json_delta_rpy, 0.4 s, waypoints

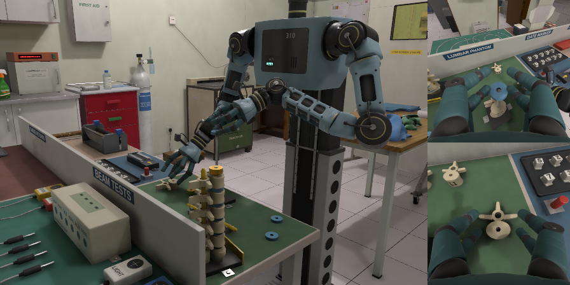R 443 -207 49, 71 -13 -70, -19 -98 -1, 63, tips 19 -40 131, 19 39 131, -19 39 131, -19 -39 131. L 401 -17 255, 82 -38 -44, -42 -91 0, 25, tips 19 20 131, 19 -21 131, -19 -22 131, -19 22 131. Base. Camera 1064 781 484, -61 -74 -26, -77 64 0

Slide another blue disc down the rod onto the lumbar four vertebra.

{"right": {"position": {"x": 3.5, "y": -0.2, "z": -11.7}, "rotation": {"roll": -0.4, "pitch": -0.3, "yaw": 0.0}, "grip": 0.57, "thumb": {"thumb_x": 0.0, "thumb_y": -1.2, "thumb_z": -0.1}, "index": {"index_x": 0.0, "index_y": 1.0, "index_z": -0.2}, "middle": {"middle_x": 0.0, "middle_y": 0.5, "middle_z": -0.1}, "ring": {"ring_x": 0.0, "ring_y": -0.4, "ring_z": 0.0}}, "left": {"position": {"x": 0.1, "y": -0.1, "z": -65.7}, "rotation": {"roll": 0.0, "pitch": 0.1, "yaw": 0.0}, "thumb": {"thumb_x": 0.0, "thumb_y": 0.2, "thumb_z": 0.0}, "index": {"index_x": 0.0, "index_y": 0.2, "index_z": 0.7}, "middle": {"middle_x": 0.0, "middle_y": 17.9, "middle_z": -6.0}, "ring": {"ring_x": 0.0, "ring_y": -16.0, "ring_z": -5.7}}, "base": {"forward": 0.4, "left": -0.7, "turn_left": 0.0}}
